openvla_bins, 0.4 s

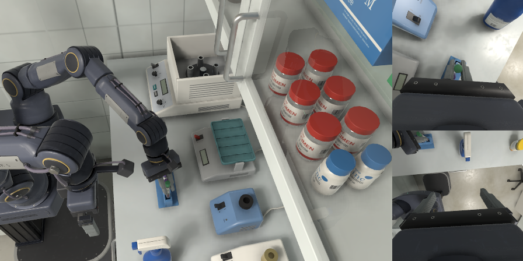R -222 161 695, -6 60 80, 19 79 -58, 110. L -90 186 1031, 16 83 54, -86 39 -33, 14. Camera 1929, 6 -60 -80

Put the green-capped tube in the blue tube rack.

127 128 128 128 128 128 255 127 126 125 128 128 128 22
